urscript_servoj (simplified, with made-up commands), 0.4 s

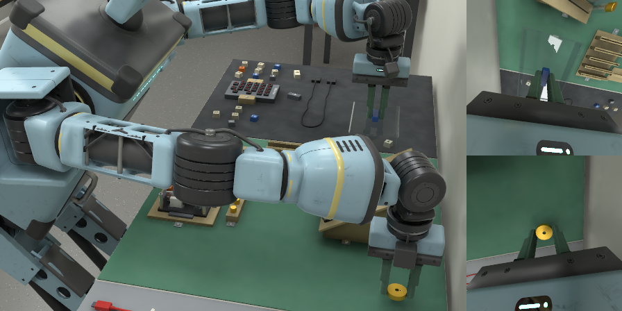R joints 129 21 -109 45 -74 83 -68, 693 -262 35, 0 0 -100, 100 0 0, 31. L joints 130 23 -85 68 -86 99 -44, 626 161 141, 0 0 -100, -100 0 0, 13. Torso joints 319. Base. Camera 619 -1102 765, -20 83 -51, 97 23 0
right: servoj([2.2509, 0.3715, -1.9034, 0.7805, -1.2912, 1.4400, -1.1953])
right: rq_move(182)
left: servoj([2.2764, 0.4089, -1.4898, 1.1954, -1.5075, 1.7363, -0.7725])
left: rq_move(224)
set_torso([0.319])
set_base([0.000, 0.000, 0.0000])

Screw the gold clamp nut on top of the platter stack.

right: servoj([2.2523, 0.3738, -1.9037, 0.7860, -1.2917, 1.4393, -1.1925])
right: rq_move(255)
left: servoj([2.2800, 0.4097, -1.4878, 1.1988, -1.5053, 1.7404, -0.7702])
left: rq_move(255)
set_base([-0.001, 0.000, 0.0000])
